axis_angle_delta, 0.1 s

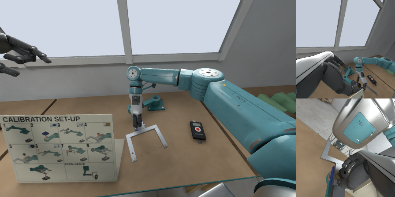R 463 -92 147, 0 1 -100, -92 39 1, 36, tips 15 21 124, 24 73 126, 6 72 125. L 499 171 452, -41 -71 -58, -87 50 0, 43, tips 15 -7 124, 15 -87 126, 6 -43 74. Base. Head -20 40. Camera 157 -30 549, 72 -26 -64, -34 -94 0

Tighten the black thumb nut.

right position: 0.0 0.0 0.0; rotation: -0.93 -0.37 0.06 0.6; gripper: 3.2; thumb: 0.1 0.4 0.0; index: 0.0 -0.4 -0.1; middle: 0.1 -0.2 0.0
left position: 0.0 0.1 0.0; gripper: 4.3; thumb: 0.0 0.0 0.0; index: 0.0 0.0 0.0; middle: 0.0 0.0 -0.1
base: 0.0 0.0 0.0
head: 0.1 0.0
